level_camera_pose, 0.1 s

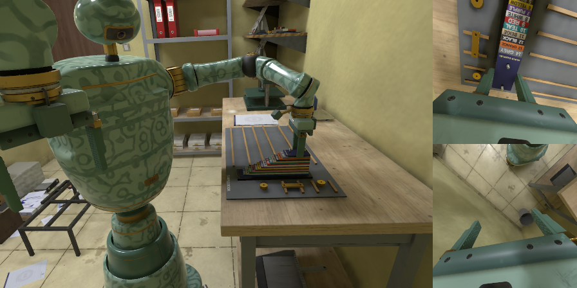R -232 180 312, 0 100 0, 56 0 83, 110. L 256 362 759, 0 100 1, 3 -1 100, 45. Base. Camera 463, -2 40 92, 100 5 0
R442545328500600500556500583110 L564591440500600501503499600045 B500500500

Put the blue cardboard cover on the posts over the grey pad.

L564590440500600501503499600059
